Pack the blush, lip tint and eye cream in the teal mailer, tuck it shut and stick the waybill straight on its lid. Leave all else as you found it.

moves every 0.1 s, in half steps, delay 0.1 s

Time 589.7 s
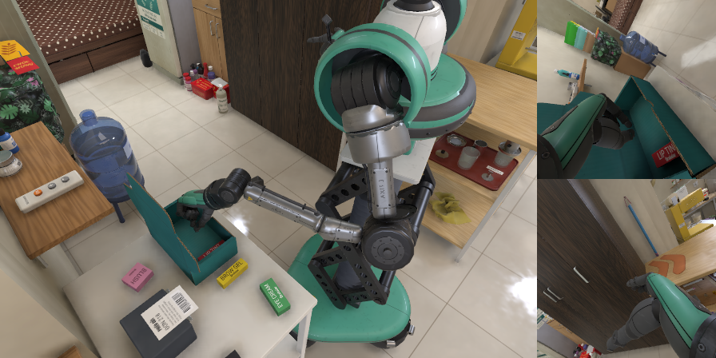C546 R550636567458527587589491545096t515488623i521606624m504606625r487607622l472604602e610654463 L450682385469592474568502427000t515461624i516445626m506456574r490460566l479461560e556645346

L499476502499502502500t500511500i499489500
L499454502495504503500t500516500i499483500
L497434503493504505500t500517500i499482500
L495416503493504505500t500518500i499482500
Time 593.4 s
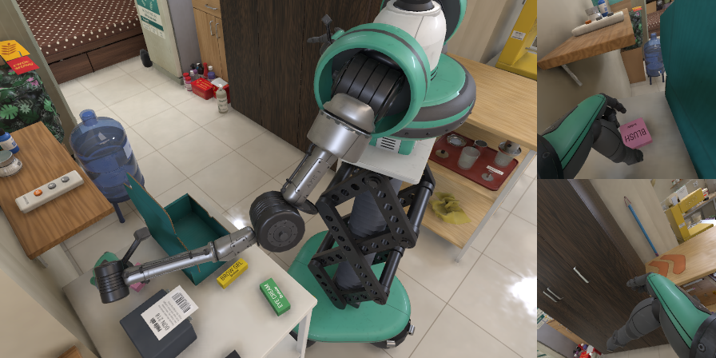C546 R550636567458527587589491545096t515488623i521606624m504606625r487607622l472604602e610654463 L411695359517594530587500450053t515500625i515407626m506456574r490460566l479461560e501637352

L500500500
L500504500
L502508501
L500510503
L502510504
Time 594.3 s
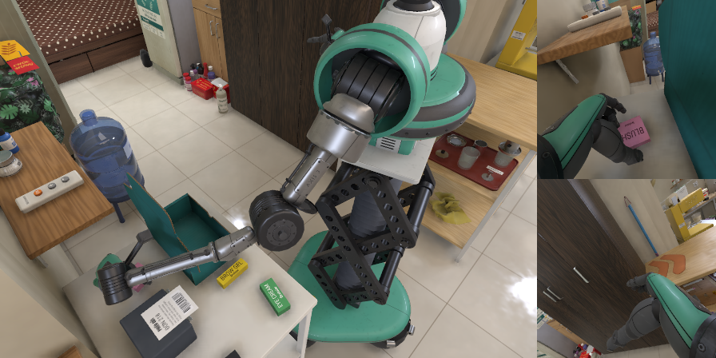C546 R550636567458527587589491545096t515488623i521606624m504606625r487607622l472604602e610654463 L412699360517594530587500450053t515500625i515407626m506456574r490460566l479461560e501637353

L500510503
L500510500
L500510500
L500510500
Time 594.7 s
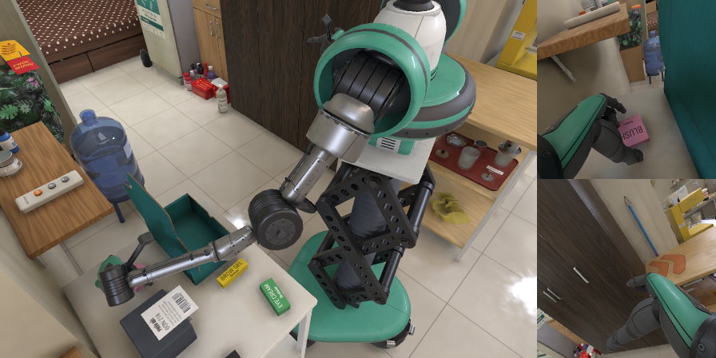C546 R550636567458527587589491545096t515488623i521606624m504606625r487607622l472604602e610654463 L412701360517594530587500450053t515500625i515407626m506456574r490460566l479461560e500637354

L500510500
L500510500
L500510500
L500510500
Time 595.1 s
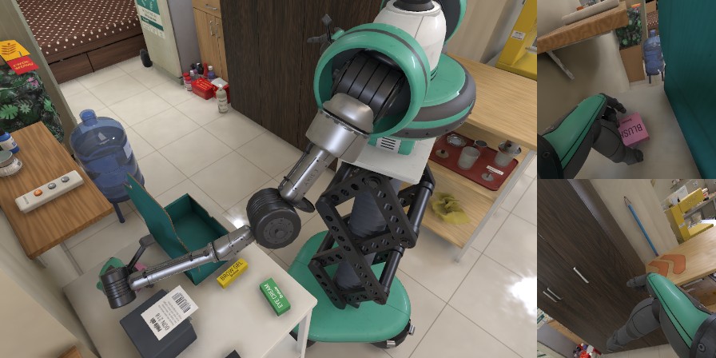C546 R550636567458527587589491545096t515488623i521606624m504606625r487607622l472604602e610654463 L412703360517594530587500450053t515500625i515407626m506456574r490460566l479461560e499637354

L502498501
hold
hold
hold
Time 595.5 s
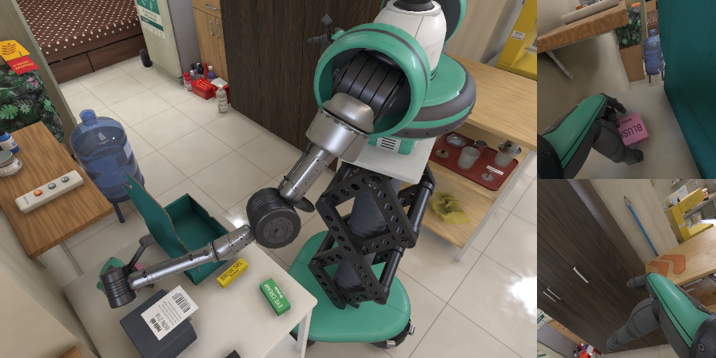C546 R550636567458527587589491545096t515488623i521606624m504606625r487607622l472604602e610654463 L412703360518594529587499450053t515500625i515407626m506456574r490460566l479461560e499637354

hold
hold
L500498500
L500496500
hold
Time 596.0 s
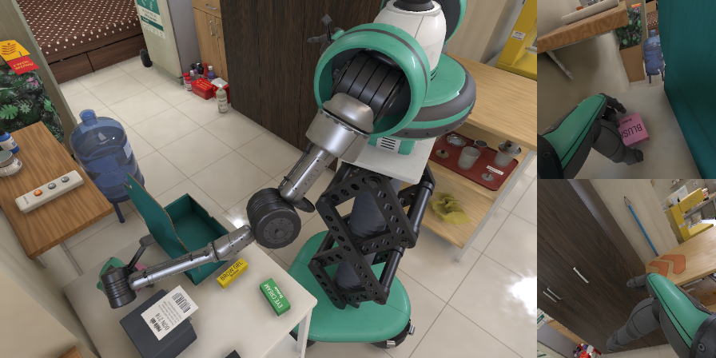C546 R550636567458527587589491545096t515488623i521606624m504606625r487607622l472604602e610654463 L412703360517594530587500450053t515500625i515407626m506456574r490460566l479461560e499637354

hold
hold
Lt500496500i500503500
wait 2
Lt500497500i500502500
Lt500497500i500502500
Lt500497500i500502500
Lt500497500i500503500
Lt500497500
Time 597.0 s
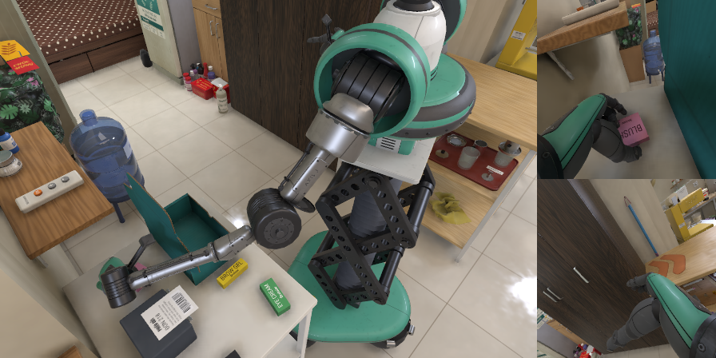C546 R550636567458527587589491545096t515488623i521606624m504606625r487607622l472604602e610654463 L412703360517594530587500450043t515492625i515413626m506456574r490460566l479461560e500637354

Lt500497500i500503500
Lt500497500
Lt500497500i500503500
Lt500497500
Lt500497500i500503500
Lt500497500i500503500
